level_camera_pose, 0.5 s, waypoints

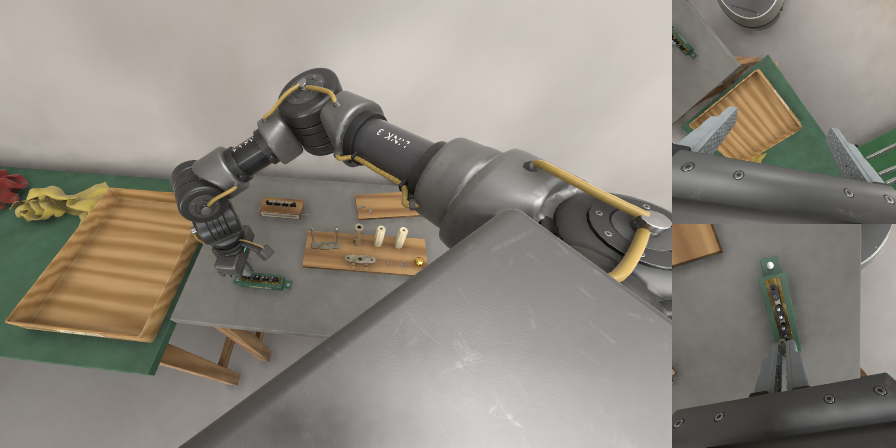R -223 627 300, 1 100 0, -10 0 -100, 7. L -573 255 84, 0 100 0, -82 0 -57, 110. Head -35 55. Camera 699, 0 82 57, 100 0 0
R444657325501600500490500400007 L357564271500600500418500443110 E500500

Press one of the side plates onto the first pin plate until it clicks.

R444659325500600500490500400000
